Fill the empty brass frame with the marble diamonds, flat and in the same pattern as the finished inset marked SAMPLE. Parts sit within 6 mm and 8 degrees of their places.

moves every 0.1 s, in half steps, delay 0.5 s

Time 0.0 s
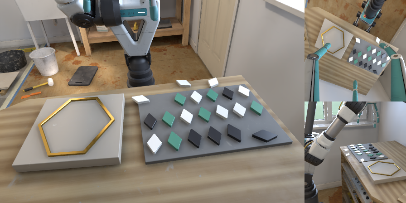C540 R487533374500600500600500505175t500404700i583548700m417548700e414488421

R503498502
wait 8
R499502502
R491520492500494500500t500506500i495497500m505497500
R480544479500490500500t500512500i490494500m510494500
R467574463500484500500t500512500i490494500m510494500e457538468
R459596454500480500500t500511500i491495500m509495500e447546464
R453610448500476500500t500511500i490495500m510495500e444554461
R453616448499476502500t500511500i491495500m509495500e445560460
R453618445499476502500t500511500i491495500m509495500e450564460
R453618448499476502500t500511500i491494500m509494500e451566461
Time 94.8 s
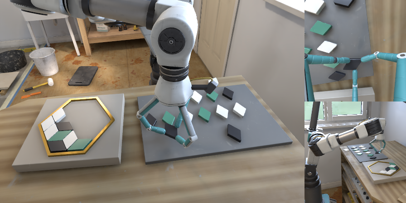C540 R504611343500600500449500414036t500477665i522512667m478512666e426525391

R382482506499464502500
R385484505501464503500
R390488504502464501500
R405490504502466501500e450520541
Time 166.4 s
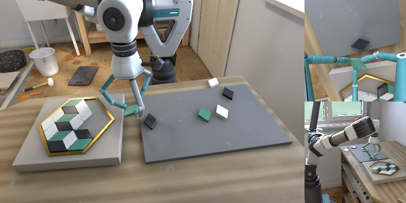C540 R477607364500600500436500423035t500477666i522512666m479512666e400519413

R453494484501520503500t500499504i502502504m498502504
Rm495503504
R494496498t500496503
hold
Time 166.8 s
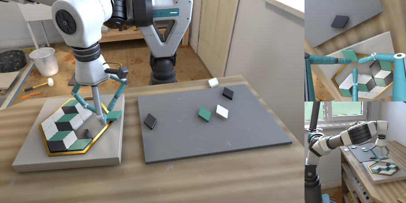C540 R456606356501600500421501439017t500484664i513507663m487507663e390524420

hold
R516492509498498503500t500494500i505503500m495503500
R536482518497492508500t500489500i510506500m490506500
R564480530493488514500t500490501i510505501m491505501
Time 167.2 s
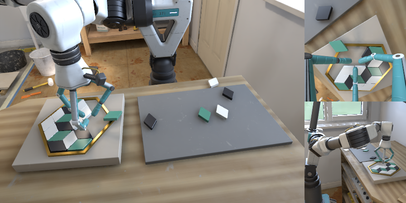C540 R451606355500600500417500444024t500482668i516509667m484509667e388525421

R588488539489484519500i506503501
R589502540489482519500m498501501e559458463
R575514532492484519500
R548514521494488513500
R525510513
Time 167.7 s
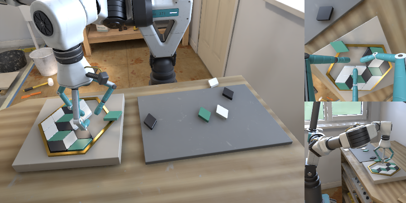C540 R456604357496600499419496442045t500471668i525514668m475515667e391523420

hold
hold
hold
R498508499497498501500
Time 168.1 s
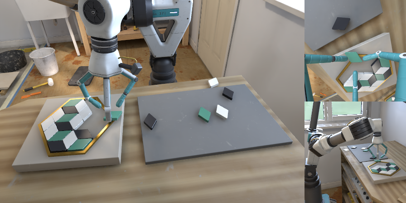C540 R468605362485599492426483435048t500470669i527515668m474515668e401516414

R498518499
R496522499496498499500
R498518499497498501500
R499510502
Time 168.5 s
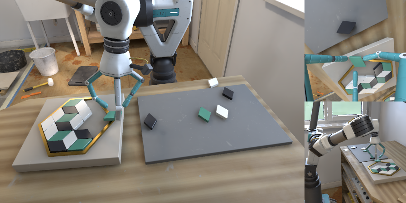C540 R469606362485598491427483434048t500470669i527515668m474515668e402515413

hold
R503500502
Rt500502499i498499499m502498499
Rt500508499i493496499m507496499
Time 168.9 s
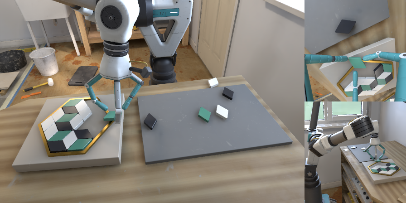C540 R468609362485598489427481434048t500470669i527515668m474515668e401517413

Rt500503500i498499500m502499500
Rt500504498i495497498m505498498
Rt500503497i495497497m505497497
Rt500504498i494497498m506496498
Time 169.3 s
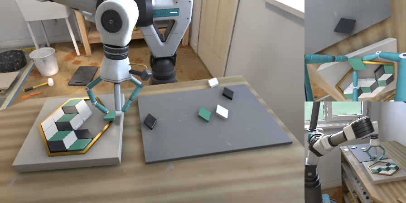C540 R468610362484598489428481433048t500470668i526515668m474515668e401517413

hold
Rt500502500
Rt500503499i494497498m506497498
Rt500504498i493496497m507496497
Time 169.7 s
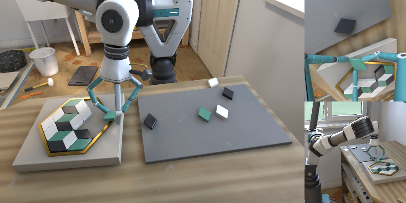C540 R468610361484598489428481433037t500476666i522512667m478513666e401517413

Rt500505498m508496497
R503494502i492496496m508495496
R502486504t500506498i491495496m509495496
R499478502501502498500t500507497i490495495m510494495
R491474499501504496500
R477478491503508492500t500508496i488494495m512494495
R456482482507510490500
R439488475509512487500e455528530
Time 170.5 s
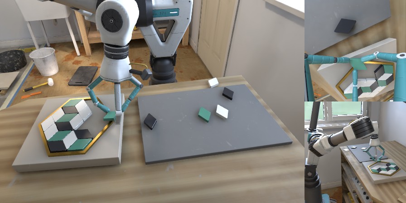C540 R468609362484598489428481433036t500477666i522512667m478512667e401517413

R427492472511514484500
R429496473510516482500
R440498478509516484500
R460500484507512490500
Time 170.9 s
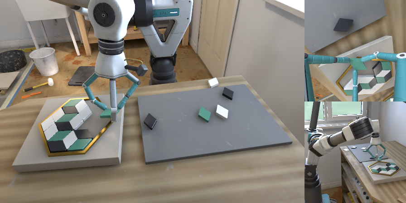C540 R465606360488599491425485436036t500477666i522512667m479512667e397518416

hold
hold
hold
hold
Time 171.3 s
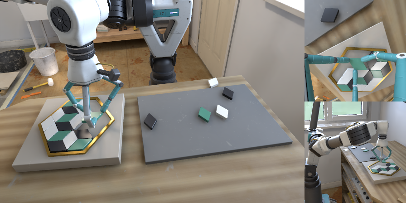C540 R453605356498600498418497442036t500477666i522512667m479512667e389524421

R502506504498500499500
R502514504
R502518504
R502518501
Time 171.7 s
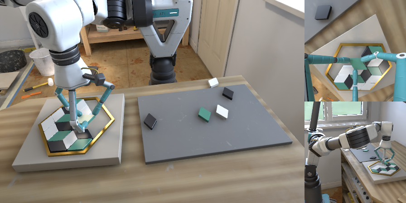C540 R451605355500600500417500445036t500477666i522512667m479512667e388526421

R500514500
R497510498t500506498i491495496m509495496
R497504501498500499500t500502499i497498499m503498499
Rt500499500i501500500m499500500
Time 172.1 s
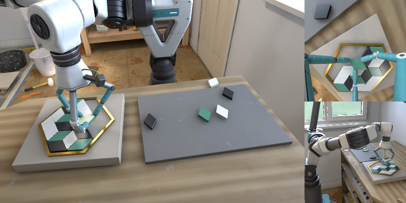C540 R451608355500600500417500445036t500477666i522512667m479512667e388527421

R501498503i501501500m499501500
R502498501t500498500i502502500m498501500
Rt500494501i505503501m495503501
Rt500495502
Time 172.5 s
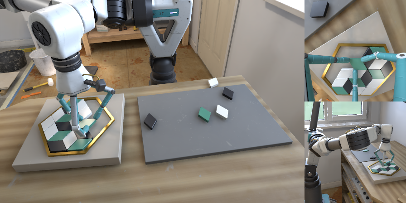C540 R451610354501600500417500445036t500477666i522512667m479512667e387528421

Rm496503502
Rm497502502
Ri501501501
hold
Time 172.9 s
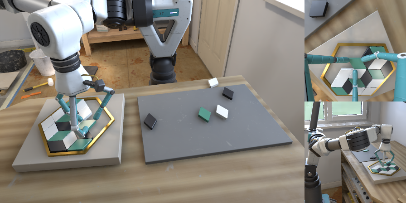C540 R450610354501600499417500445041t500474666i524514667m477513667e387528422

Ri501501501
Rm497502502
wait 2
R501490503
R505478503m498501502
R523470506500492500500e512480496
R549468510500482500500t500499500i499500500m501499500
R584474512500470500500m502499499
R611482516500464500500
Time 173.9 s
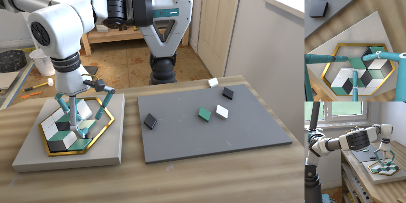C540 R450609354501600499417500445049t500471668i527516669m472516669e387528421

R627488520500460500500
R633492522500458500500e574472442
R635496523500458500500t500500501e579474443
R633500522500458500500e583478443
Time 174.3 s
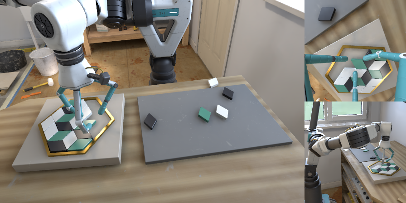C540 R457605355501600499422500438049t500470668i527516669m472516669e391524419

R633502522500458500500e586486443
R633504522501458498500e588492444
R633504522501458498500e595492447
R633506522499458497500
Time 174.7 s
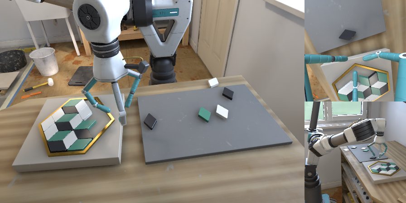C540 R479604359500600500439500421049t500470668i527516669m473516669e403518410

R633508522498458499500
R633510522498458499500
R633512522500458500500e607514457
R632514521500460500500e608516463
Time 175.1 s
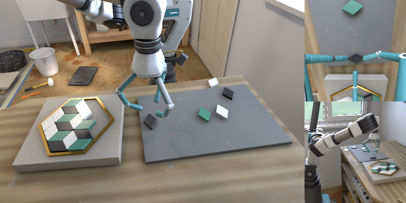C540 R501605362500600500461500408049t500470669i526516669m473516669e420515400

R624516520500460500500e606518469
R616518519499460497500e594526473
R591522517499462497500e574528478
R565522511499468497500
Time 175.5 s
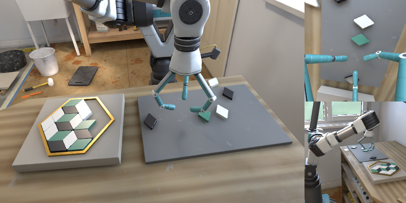C540 R524607366500600500485500401049t500470669i526516669m473516669e438516392

R537514506498480499500
hold
hold
hold
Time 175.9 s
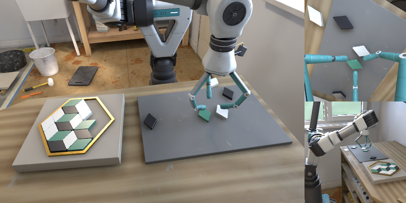C540 R545611369500600500511500401049t500470669i526516669m473516669e456519388

hold
R501508503502500501500
R501518503
R501524503
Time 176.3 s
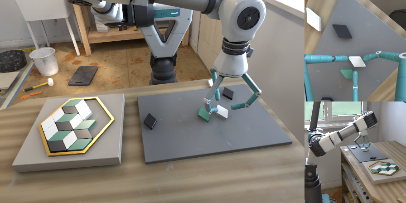C540 R549612369500600500518500402049t500470669i526516669m473516669e460521387

R503520502
hold
hold
R501500503
Rt500502499i498498499m503498499
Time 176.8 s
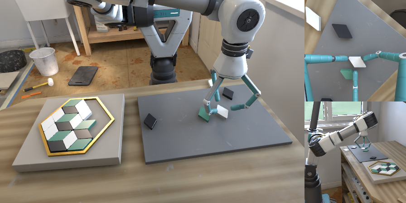C540 R548614369500600500518500402049t500470669i526516669m473516669e460522386

Rt500508499i493496499m508496499
Rt500507499i494497499m506497499
Rt500504498i496498498m504498498
Rt500506495i492495495m508495495
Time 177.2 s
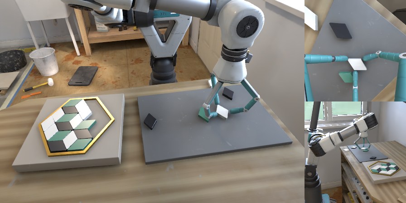C540 R548616370500600500518500402049t500470669i526516669m473516669e460523385

Rt500508495i490494494m510494494
Rt500503499i495497498m505497498
Rt500503499i494497497m506496497
Ri493496497m507496497
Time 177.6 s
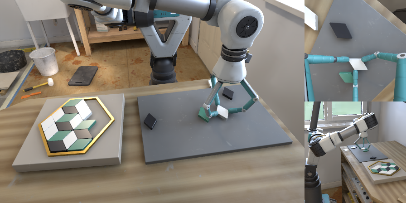C540 R548616370500600500518500402039t500475668i523513668m478513668e460523385

Rt500504498i492496496m508495496
hold
Rt500505498i491495496m509495496
Rt500506497i490494495m510494495
R502494501
R502484501
R497476501
R486470500
R465474495500502500500
R441478491e440490510
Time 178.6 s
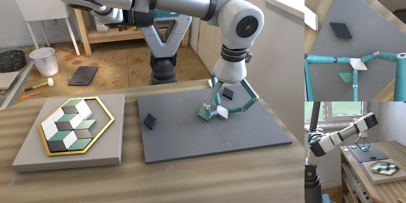C540 R548616370500600501518501402036t500477665i522512666m478512667e460523385

R414484484500504500500e418490514
R393488482500504500500
R380494480500504500500
R372498477499504502500
